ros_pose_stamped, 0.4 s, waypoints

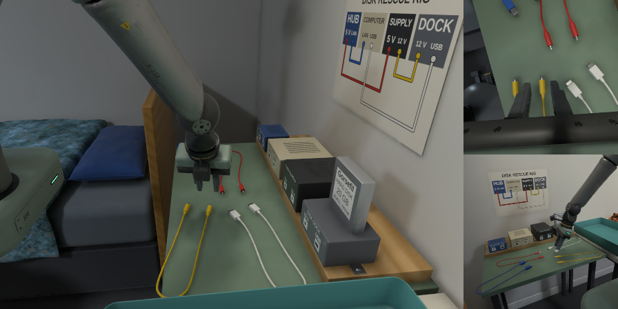R 491 77 78, 8 40 -92, 98 -21 -1, 28. Base. Camera 464 -546 455, 12 90 -43, 99 -13 1
pose: {position: {x: 0.4907, y: 0.0775, z: 0.0779}, orientation: {x: -0.762, y: -0.614, z: -0.159, w: 0.131}}
gripper: {position: 0.0281}
base: {forward: 0.0000, left: 0.0000, turn_left: 0.000}

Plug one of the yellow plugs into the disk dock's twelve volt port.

pose: {position: {x: 0.4909, y: 0.0760, z: 0.0165}, orientation: {x: -0.764, y: -0.611, z: -0.163, w: 0.129}}
base: {forward: 0.0000, left: -0.0002, turn_left: 0.000}
